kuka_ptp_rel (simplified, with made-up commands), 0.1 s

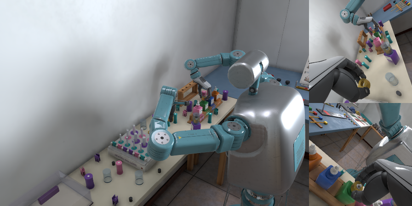R joints 119 35 -108 81 131 -109 -132, 477 -236 928, 0 0 -100, -100 4 0, 20, tips 15 28 124, 23 63 125, 6 63 125. L joints 111 59 -78 125 95 -67 16, 461 154 992, 0 0 -100, -61 80 0, 19, tips 15 -29 124, 24 -63 125, 6 -62 125. Torso joints 191. Base. Camera -221 1149 1784, 53 -68 -50, -79 -61 -2

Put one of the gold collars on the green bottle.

R: GRIP(4.6)
L: GRIP(4.5)
